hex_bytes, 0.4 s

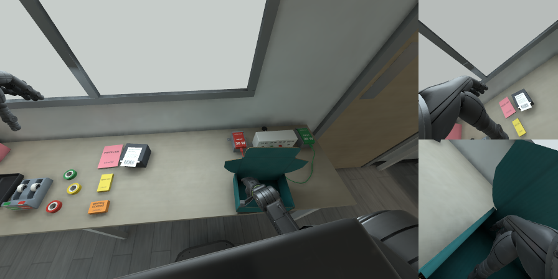R 171 724 264, 0 100 0, -16 0 99, 60, tips 13 -11 103, 13 89 104, 5 36 62, -8 34 55, -18 33 50. L -403 232 263, 0 100 0, 21 0 -98, 81, tips 13 10 103, 18 -89 104, 3 -90 105, -11 -90 102, -24 -88 86. Base. Head -12 52. Camera 772, 0 79 61, 100 0 0

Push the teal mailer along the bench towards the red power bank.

52A76F8067FF80481C41A8008008008008008008008008008008008008008008008028067FE800800800000800800800800800800800800800800800800800800800800800800800800
